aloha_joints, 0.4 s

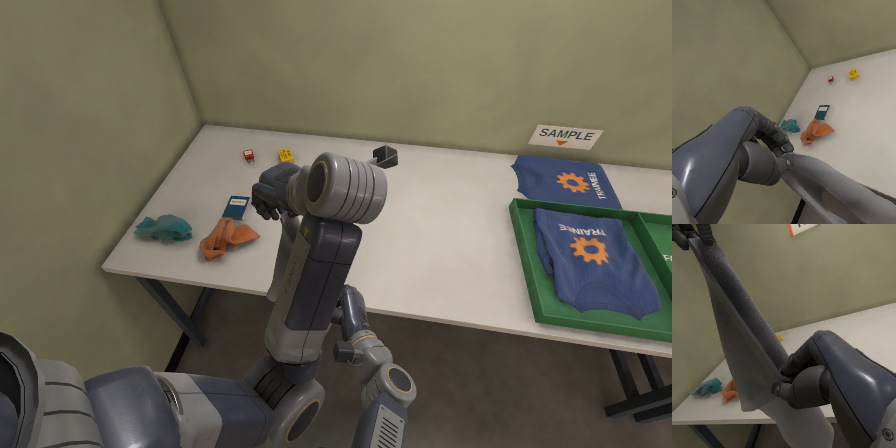R joints 73 -51 -48 87 64 -46 -65, 419 112 269, 31 84 -45, 94 -21 26, 0, tips 15 37 125, 20 50 126, 3 49 126, -12 47 122, -28 49 110. L joints -40 35 12 108 -62 -111 38, 470 156 472, 15 16 -98, -64 -74 -22, 0, tips 14 -43 122, 21 -58 125, 4 -57 125, -13 -53 122, -28 -54 109. Torso joints 834. Base. Head 10 50. Camera 109 14 891, 63 11 -77, 17 -98 0
[-0.699, 0.619, 0.201, 1.892, -1.077, -1.941, 0.668, 0.00, 0.014, -0.043, 0.122, 0.021, -0.058, 0.125, 0.004, -0.057, 0.125, -0.013, -0.053, 0.122, -0.028, -0.054, 0.109, 1.282, -0.885, -0.837, 1.517, 1.116, -0.803, -1.137, 0.00, 0.015, 0.037, 0.125, 0.020, 0.050, 0.126, 0.003, 0.049, 0.126, -0.012, 0.047, 0.122, -0.028, 0.049, 0.110, 0.834, 0.000, 0.000, 0.000, 0.174, 0.873]

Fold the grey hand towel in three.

[-0.754, 0.598, 0.300, 1.848, -1.103, -1.921, 0.761, 0.00, 0.018, -0.065, 0.112, 0.020, -0.043, 0.119, 0.005, -0.049, 0.121, -0.012, -0.052, 0.122, -0.027, -0.053, 0.109, 1.290, -0.901, -0.783, 1.517, 1.214, -0.795, -1.409, 0.00, 0.019, 0.068, 0.111, 0.019, 0.032, 0.118, 0.004, 0.042, 0.122, -0.012, 0.047, 0.122, -0.028, 0.049, 0.110, 0.834, 0.000, 0.000, 0.000, 0.174, 0.872]
